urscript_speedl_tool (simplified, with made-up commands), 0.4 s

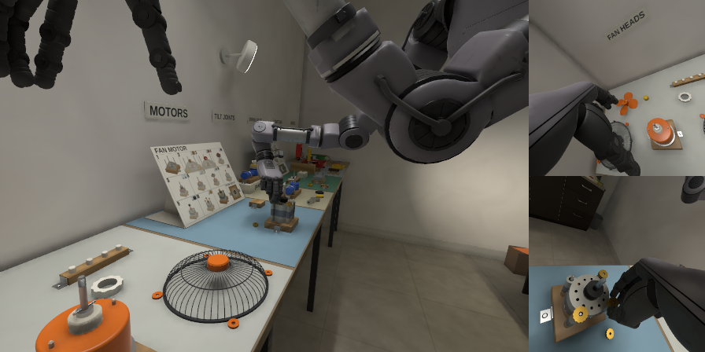R 44 255 856, -1 100 -1, 37 -1 -93, 12, tips 15 33 124, 22 62 125, 5 59 124, -11 40 63, -27 38 57. L -145 -34 236, 0 100 0, 100 0 4, 96, tips 15 12 123, 26 -105 124, 5 -106 125, -16 -106 122, -40 -102 103. Base. Camera 360, 1 20 98, 100 -5 0

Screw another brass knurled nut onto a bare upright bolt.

right: speedl(in_tool([0.001, 0.002, 0.002, 0.00, 0.00, 1.81]), a=5)
right: rq_move(255)
right: set_thumb([0.002, 0.003, -0.001])
right: set_index([0.000, 0.000, 0.000])
right: set_middle([0.000, 0.000, 0.000])
right: set_ring([0.000, 0.002, -0.008])
right: set_little([0.000, 0.000, -0.004])
left: speedl(in_tool([0.000, 0.000, 0.000, 0.00, 0.00, 0.00]), a=5)
left: rq_move(0)
left: set_thumb([0.000, 0.000, 0.000])
left: set_index([0.000, 0.000, 0.000])
left: set_middle([0.000, 0.000, 0.000])
left: set_ring([0.000, 0.000, 0.000])
left: set_little([0.000, 0.000, 0.000])
set_base([0.000, 0.000, 0.000])
